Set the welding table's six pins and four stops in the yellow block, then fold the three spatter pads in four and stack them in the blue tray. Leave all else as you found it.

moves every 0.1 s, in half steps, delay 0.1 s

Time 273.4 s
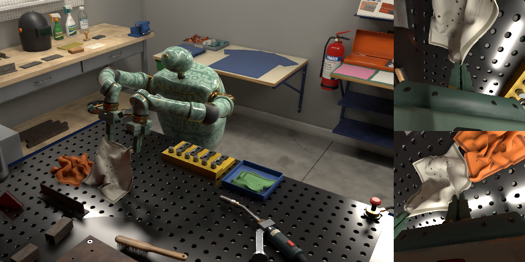C528 R407715638492597476429511569003e394674721 L439718614488597481555522581001e513685640

R500442516487502510500 L512442512485500509500
R499442514487502513500 L512440512485500509500
R500442516487502513500 L512440512486500511500
R500444516488502512500 L512442509486500511500
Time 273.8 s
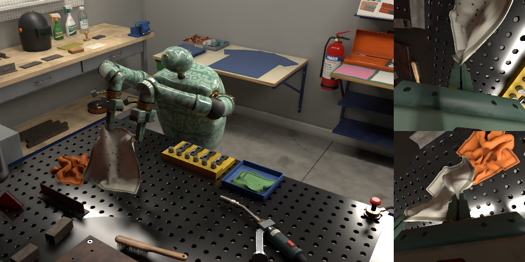C528 R406703641484593467428512569003e393666727 L442705616481594470553535577001e520679640

R500442516488502512500 L512442512485500509500
R500442516486502511500 L512440512485500509500
R500442516486502511500e498478524 L512440512485500509500
R500442516487502513500 L512440512486500511500
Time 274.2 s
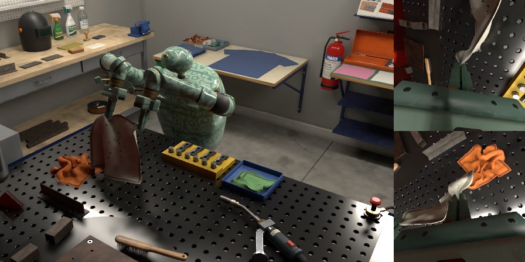C528 R406691645476588458428513568003e393660733 L444693618474588460549548573001e524674642

R499444514488502512500 L511442510486500511500
R502444515487502510500 L511444510486500508500
R502450515489502509500 L511448510486500508500
R500460512491502508500 L508458509488500507500
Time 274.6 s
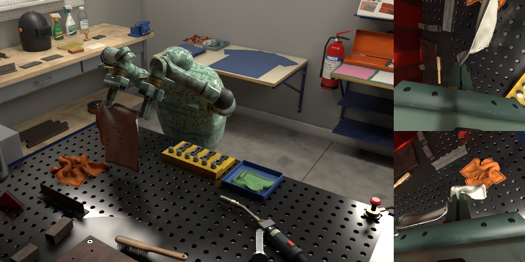C528 R407679648468581451428513568003e394655738 L446680620468581452546558567001e528669644

R501470509492502507500 L506470506491500505500
R500482504496500505500 L504482502
hold
hold
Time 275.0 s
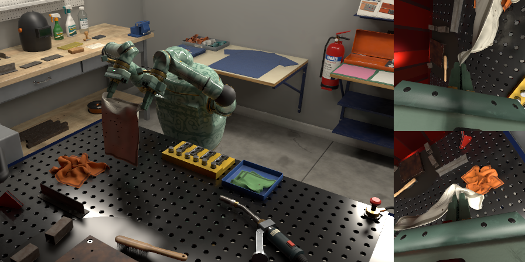C528 R407672650464577447428513568003e395652741 L448674621465577447543564563001e530667645

hold
hold
hold
hold
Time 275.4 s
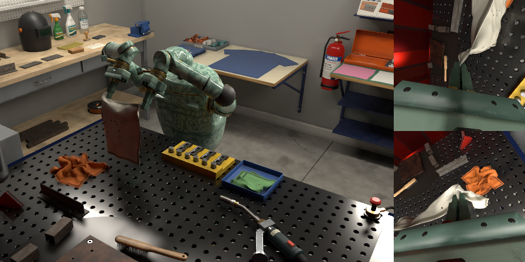C528 R406672649464577447428513568003e395652741 L448674621465577447544564563001e530667645

hold
hold
hold
hold
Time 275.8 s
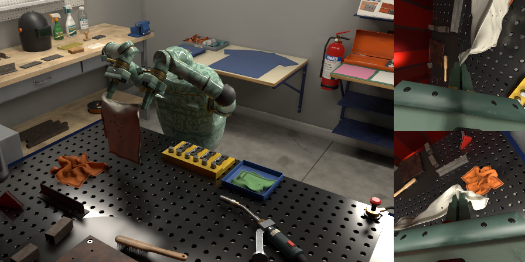C528 R406672649464577447428513568003e395652741 L448674621465577447544564563001e530667645

hold
hold
hold
hold
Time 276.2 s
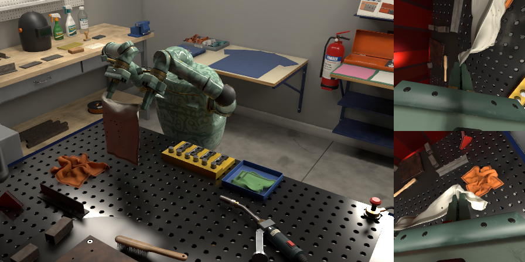C528 R406672649464577447428513568003e395652741 L448674621465577447544564563001e530667645

hold
hold
hold
hold
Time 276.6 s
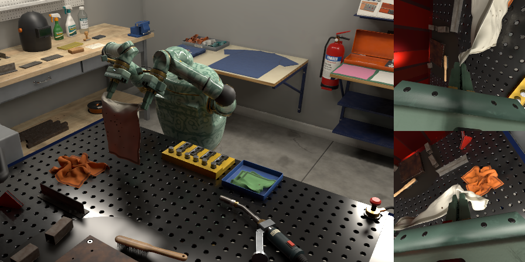C528 R406672649464577447428513568003e395652741 L448674621465577447544564563001e530667645

hold
hold
hold
hold
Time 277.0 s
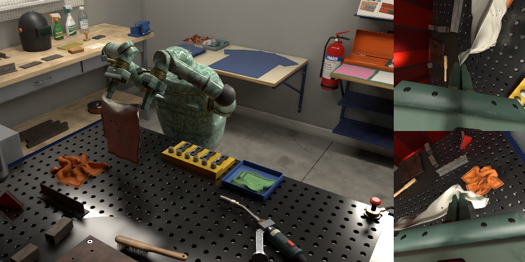C528 R406672649464577447428513568003e395652741 L448674621465577447544564563001e530667645

hold
hold
hold
hold
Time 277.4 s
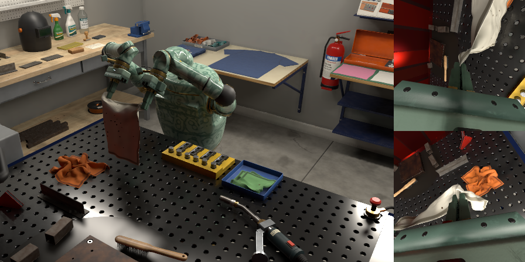C528 R406672649464577447428513568003e395652741 L448674621465577447544564563001e530667645

hold
hold
hold
hold
